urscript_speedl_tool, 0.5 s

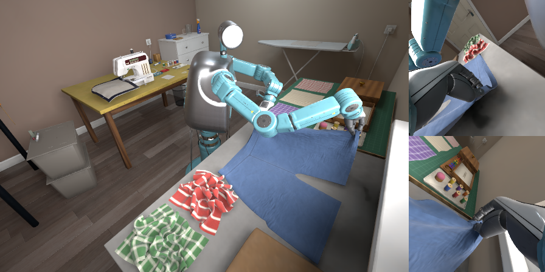R 589 510 674, 19 98 -9, 83 -11 55, 0, tips 11 50 120, 23 54 125, 2 59 125. L 254 588 888, -8 99 -12, 56 15 82, 0, tips 16 -42 123, 21 -55 126, 4 -51 124. Base. Camera 1461, -4 58 81, 100 7 0

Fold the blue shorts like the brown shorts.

speedl(in_tool([-0.027, -0.038, -0.064, -0.06, -0.06, -0.04]), a=5) # right
rq_move(255) # right
set_thumb([0.000, 0.000, 0.000]) # right
set_index([0.000, 0.000, 0.000]) # right
set_middle([0.000, 0.000, 0.000]) # right
speedl(in_tool([0.003, -0.009, -0.023, 0.04, 0.00, 0.00]), a=5) # left
rq_move(255) # left
set_thumb([0.000, 0.000, 0.000]) # left
set_index([0.000, 0.000, 0.000]) # left
set_middle([0.000, 0.000, 0.000]) # left
set_base([0.000, 0.000, 0.000])
